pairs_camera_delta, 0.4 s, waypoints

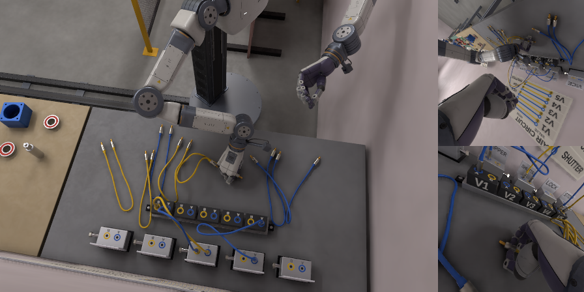R 58 111 1242, 9 46 89, -51 78 -35, 2, tips 17 33 105, 18 58 107, 6 44 73, -10 40 65, -21 39 59. L 276 -127 974, -15 90 -41, 85 -10 -52, 0, tips 14 -46 122, 22 -51 126, 4 -49 125, -13 -51 122, -28 -53 109. Base. Camera 1184, -1 -38 -92

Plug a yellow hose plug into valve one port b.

R: position x=-1 y=-1 z=-3 rotation rx=+0.0 ry=-0.1 rz=+0.0 grip=-2 thumb thumb_x=+1 thumb_y=+14 thumb_z=-6 index index_x=+2 index_y=-12 index_z=-6 middle middle_x=+1 middle_y=+0 middle_z=-5 ring ring_x=+0 ring_y=+0 ring_z=-4 little little_x=+1 little_y=+0 little_z=-4 | L: position x=+0 y=+0 z=+0 grip=+1 thumb thumb_x=+4 thumb_y=-22 thumb_z=-11 index index_x=-3 index_y=+16 index_z=-7 middle middle_x=+1 middle_y=+5 middle_z=-3 ring ring_x=+0 ring_y=-1 ring_z=+0 little little_x=+0 little_y=+0 little_z=+0 | base forward=+0 left=+0 turn_left=+0.0
